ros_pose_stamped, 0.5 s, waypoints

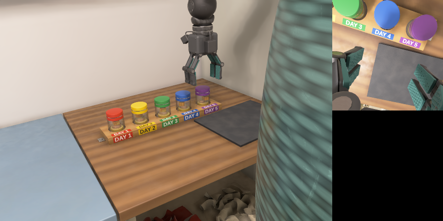R 681 -317 157, 1 0 -100, -14 -99 0, 90. Base. Camera 16 326 447, 74 -54 -40, -61 -79 -8
pose: {position: {x: 0.6806, y: -0.3169, z: 0.1568}, orientation: {x: -0.997, y: 0.072, z: -0.003, w: 0.001}}
gripper: {position: 0.0904}
base: {forward: 0.0000, left: 0.0000, turn_left: 0.000}

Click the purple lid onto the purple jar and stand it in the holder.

finished: true
